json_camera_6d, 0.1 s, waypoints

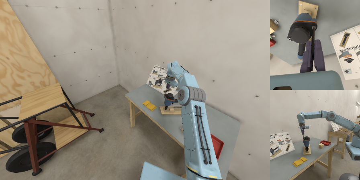R 296 -23 814, 0 78 62, -43 -56 71, 4. Camera 1583, 0 -78 -63
{"arm": {"position": [0.296, -0.023, 0.814], "rotation": [-0.903, 0.267, -0.336, -0.429, -0.561, 0.708], "gripper": 0.004}}

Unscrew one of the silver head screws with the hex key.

{"arm": {"position": [0.294, -0.023, 0.816], "rotation": [-0.626, 0.487, -0.609, -0.780, -0.387, 0.492], "gripper": 0.000}}
